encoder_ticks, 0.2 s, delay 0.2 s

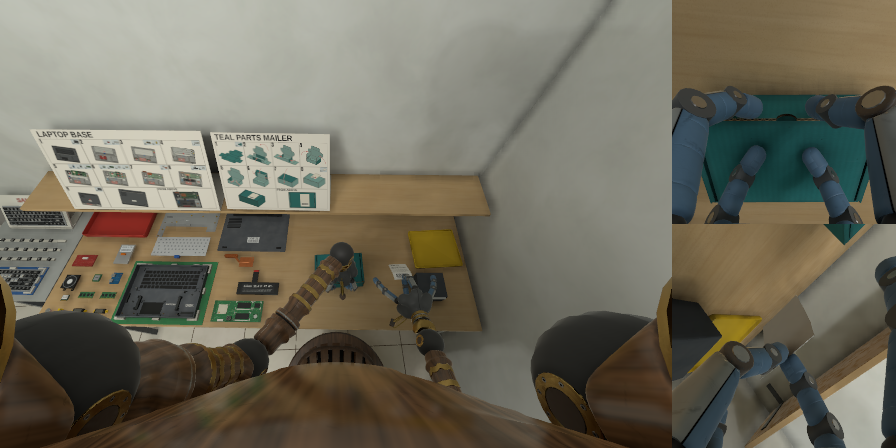R joints -12 -40 8 100 31 0 -25, 413 -278 170, 87 4 -50, 50 2 87, 0, tips 0 -8 178, 117 0 177, 0 8 178, -115 0 177. L joints -23 0 -13 82 0 -82 -6, 438 -19 90, 0 0 -100, -74 67 0, 63, tips 0 42 179, 42 0 179, 2 -40 178, -42 0 178. Torso joints 721. Base. Head 0 60. Camera 99 -2 1169, 50 0 -87, 0 -100 0
1916,1590,2139,3189,2402,2044,1765,0,0,-8,178,117,0,177,0,8,178,-115,0,177,1784,2043,1902,2987,2043,1115,1977,63,0,42,179,42,0,179,2,-40,178,-42,0,178,721,0,0,2048,2049,2732

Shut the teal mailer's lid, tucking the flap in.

1916,1590,2140,3189,2402,2045,1765,0,0,-1,175,116,0,177,0,-4,171,-116,0,176,1786,2038,1902,3017,2042,1087,1971,65,0,43,179,42,-1,179,0,-42,179,-42,0,179,721,0,0,2048,2047,2732
